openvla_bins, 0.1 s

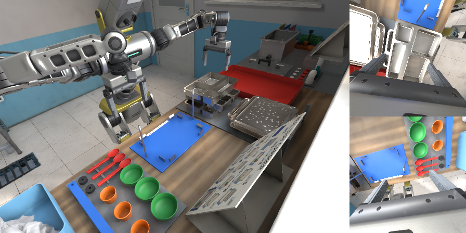R -149 -39 632, 7 79 61, -69 48 -54, 110. L 201 -254 941, -1 84 54, -76 -35 54, 110. Base. Camera 1448, -7 -79 -61

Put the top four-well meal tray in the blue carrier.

128 128 128 128 128 128 255 131 125 132 133 133 126 255 128 128 128
